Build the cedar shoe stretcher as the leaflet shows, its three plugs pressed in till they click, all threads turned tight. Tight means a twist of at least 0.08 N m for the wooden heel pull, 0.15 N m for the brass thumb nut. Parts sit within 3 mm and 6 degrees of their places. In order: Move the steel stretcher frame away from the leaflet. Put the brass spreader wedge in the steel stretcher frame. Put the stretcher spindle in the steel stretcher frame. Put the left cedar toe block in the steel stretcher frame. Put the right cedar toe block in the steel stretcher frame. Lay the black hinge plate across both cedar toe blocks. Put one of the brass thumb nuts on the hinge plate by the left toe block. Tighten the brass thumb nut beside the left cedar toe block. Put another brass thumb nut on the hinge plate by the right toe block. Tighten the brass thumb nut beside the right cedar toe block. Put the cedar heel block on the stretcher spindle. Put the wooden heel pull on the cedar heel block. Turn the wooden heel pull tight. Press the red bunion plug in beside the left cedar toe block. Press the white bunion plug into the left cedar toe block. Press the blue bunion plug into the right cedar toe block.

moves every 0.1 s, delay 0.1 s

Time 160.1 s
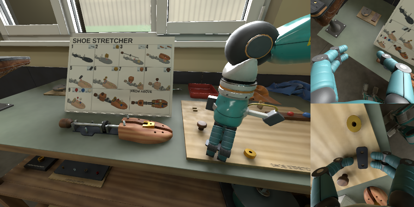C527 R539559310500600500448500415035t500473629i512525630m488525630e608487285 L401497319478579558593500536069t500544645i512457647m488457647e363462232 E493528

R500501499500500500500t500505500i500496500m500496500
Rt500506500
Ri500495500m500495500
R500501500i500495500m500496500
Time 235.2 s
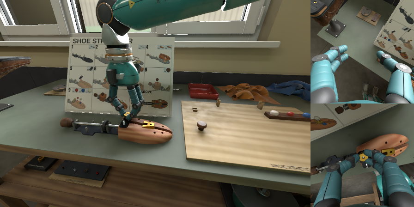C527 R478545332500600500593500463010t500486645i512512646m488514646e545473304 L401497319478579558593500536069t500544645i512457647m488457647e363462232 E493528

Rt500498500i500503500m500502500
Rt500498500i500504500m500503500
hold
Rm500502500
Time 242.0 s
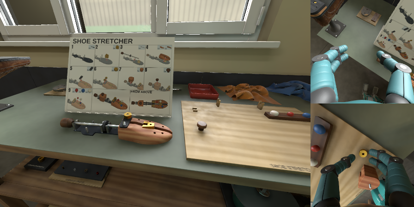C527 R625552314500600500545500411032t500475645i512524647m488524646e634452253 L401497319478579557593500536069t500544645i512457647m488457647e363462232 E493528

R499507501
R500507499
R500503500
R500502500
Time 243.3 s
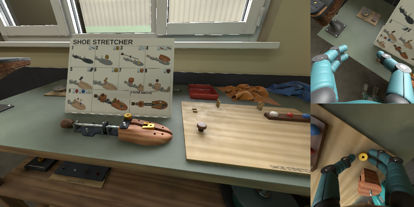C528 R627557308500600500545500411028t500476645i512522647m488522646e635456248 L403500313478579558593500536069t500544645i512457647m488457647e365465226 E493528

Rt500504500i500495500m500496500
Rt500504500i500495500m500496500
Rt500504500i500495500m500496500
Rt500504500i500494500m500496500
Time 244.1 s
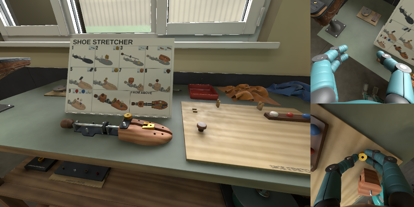C528 R627557308500600500545500411015t500482646i512513647m488515647e635456248 L403500313478579558593500536069t500544645i512457647m488457647e365465226 E493528

Rt500510496i500493498m500496498
Rt500509497
Rm500495498
Ri500493498
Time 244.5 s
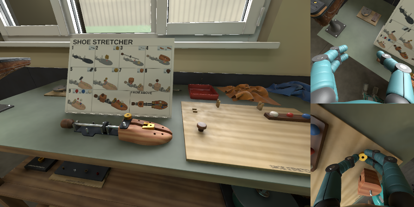C528 R627557308500600500545500411012t500485645i512513647m488514646e635456248 L403500313478579558593500536069t500544645i512457647m488457647e365465226 E493528

Rt500506498
R500498500
R500496500
R500493500
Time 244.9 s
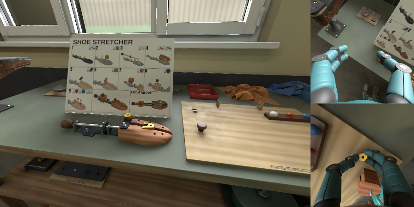C528 R627556308500600500545500411012t500484645i512512647m488514646e635455247 L403500313478579558593500536069t500544645i512457647m488457647e365465226 E493528

R500491500
R500489500
R500486500
R500485500
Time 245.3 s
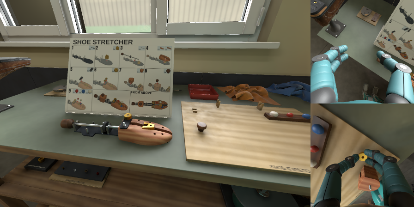C528 R627552308500600500545500411012t500484645i512512647m488514646e635453246 L403500313478579558593500536069t500544645i512457647m488457647e365465226 E493528

R500485500
R500489500
hold
hold
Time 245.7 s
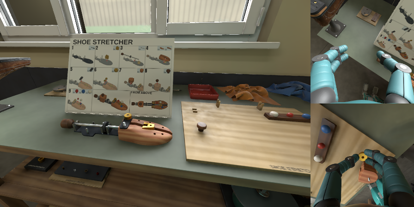C528 R627547308500600500545500411012t500484645i512512647m488514646e635452244 L403500313478579558593500536069t500544645i512457647m488457647e365465226 E493528

hold
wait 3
R494489506500499500500
R485479512501497499500
R473478520505492497500
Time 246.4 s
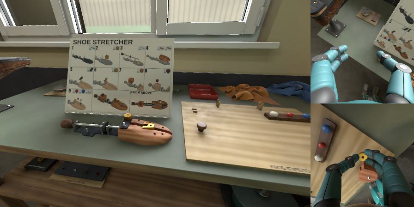C528 R625544310500600501546500411012t500484645i512512647m488514646e635451245 L403500313478579558593500536069t500544645i512457647m488457647e365465226 E493528

R463481525509488495500
R459485526513487493500
R457489525516488493500
R455492522517488494500
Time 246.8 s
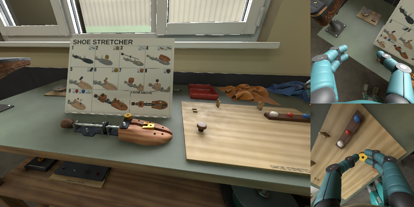C528 R609536321507598517561509421012t500484645i512512647m488514646e633451249 L403500313478579557593500536069t500544645i512457647m488457647e365465226 E493528

R454493520516488495500
R452494519515487496500e491504520
R449496518514487497500
R447497515512487499500
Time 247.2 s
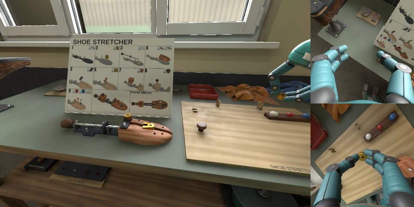C528 R588533331509591540576520438012t500484645i512512647m488514646e630454258 L403500313478579557593500536069t500544645i512457647m488457647e365465226 E493528

R446495513511487500500
R444499509507487500500
R442498508504487500500
R443498506501487500500e475508530
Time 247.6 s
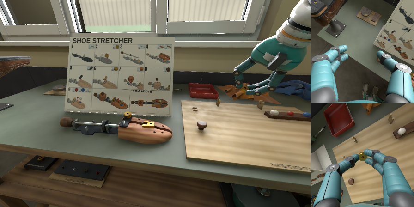C527 R565529342501585553585527455012t500484645i512512647m488514646e623455273 L401496319478579558593500536069t500544645i512457647m488457647e363462232 E493528

R442499503499486500500e471505530
R442500499495486500500e468504530
R443502495492487499500e464505530
R444501493490487498500e461503528
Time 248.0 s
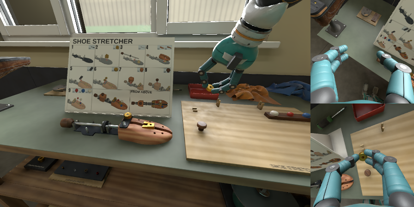C527 R536529343490587548593525474012t500484645i512512647m488514646e606459290 L401497319478579557593500536069t500544645i512457647m488457647e363463232 E493528

R445500492488488497500
R445502489487488496500
R446503486486487494500
R448503484486488493500
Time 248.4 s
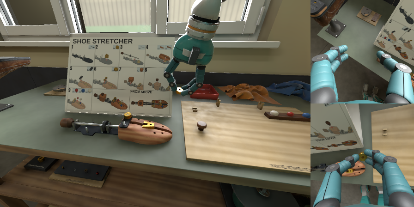C527 R511530339488595530598516489012t500484645i512512647m488514646e585461301 L401497319478579557593500536069t500544645i512457647m488457647e363463232 E493528

R449504482486488493500
R451506480486488492500
R452508478488488492500
R459510480492490494500
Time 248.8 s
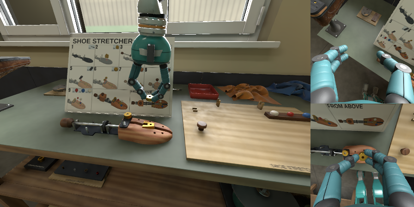C527 R492532331495599509600505502012t500484645i512512647m488514646e566463305 L401497319478579557593500536069t500544645i512457647m488457647e363463232 E493528

R469511483495492497500
R481511489
R490510494500499500500
R496507497
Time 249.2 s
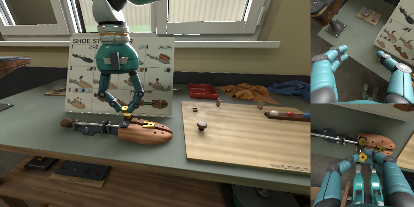C527 R478537324501600501599499514012t500484645i512512647m488514646e549466305 L401497319478579557593500536069t500544645i512457647m488457647e363462232 E493528

hold
R500500500
hold
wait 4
R500505500
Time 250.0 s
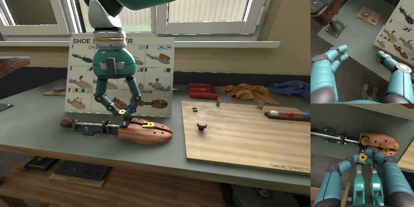C527 R477538323501600501599499514012t500484645i512512647m488514646e548467304 L401497319478579557593500536069t500544645i512457647m488457647e363462232 E493528

R500508500
R500507499
hold
R500501500
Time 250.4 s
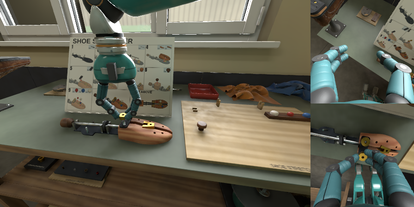C527 R477541323501600501599499514012t500484645i512512647m488514646e547469304 L401497319478579557593500536069t500544645i512457647m488457647e363462232 E493528

R500502500
R500504500
R500506500
R500506500
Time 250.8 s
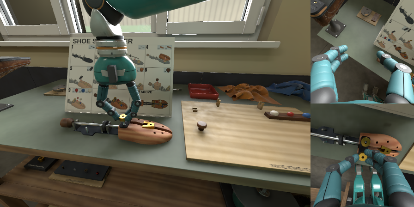C527 R477542323501600501599499514012t500484645i512512647m488514646e547470304 L401497319478579557593500536069t500544645i512457647m488457647e363462232 E493528

R500506500
R500506500
R500505500
hold
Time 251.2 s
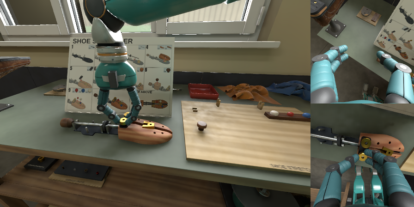C527 R477545323501600501599499514012t500484645i512512647m488514646e547471304 L401497319478579558593500536069t500544645i512457647m488457647e363462232 E493528

Rt500508497i500492497
Rt500509496m500495498
Rt500510496i500491496m500494498
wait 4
R500501501500522500500t500513495i500489496m500491497
R500501501501543500500t500514494i500488495
R500501501501551500500
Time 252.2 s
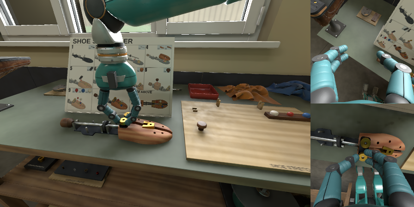C527 R477545323501600501600499501011t500485645i512512646m488514646e547471304 L401497319478579557593500536069t500544645i512457647m488457647e363463232 E493528

R501501501500552500500e499498500
R501501501500552500500
R501501501500549499500
R501501501500530500500
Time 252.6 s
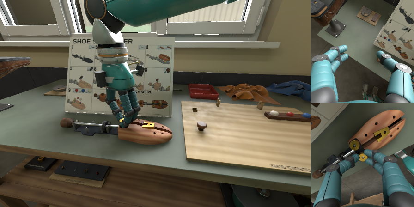C527 R477545323501600501566500425010t500486645i512512646m488514646e547471304 L401497319478579558593500536069t500544645i512457647m488457647e363463232 E493528

R500501501500510500500
hold
hold
Rt500507498i500494498m500495499
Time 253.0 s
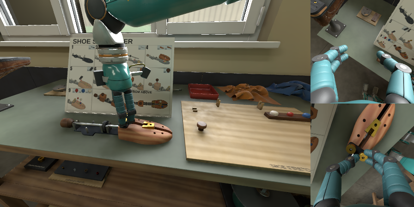C527 R477545323501600501552500414012t500484645i512513647m488515646e547471304 L401497319478579558593500536069t500544645i512457647m488457647e363463232 E493528

Rt500499500i500499500m500499500
Rt500498500i500501500m500501500
Rt500497500i500502500m500503500
Ri500502500
R500501500i500502500
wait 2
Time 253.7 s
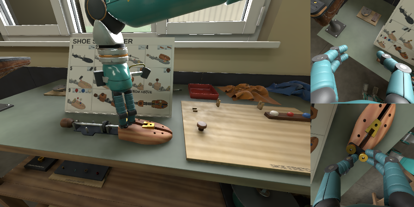C527 R477545323501600501552500414017t500482645i512515647m488517646e547471304 L401497319478579557593500536069t500544645i512457647m488457647e363463232 E493528

R500495500499500500500
R499487501496500499500
R498485501496488498500i500502500
R498492500498466499500t500499500
R499499499499451500500i500502500m500501500
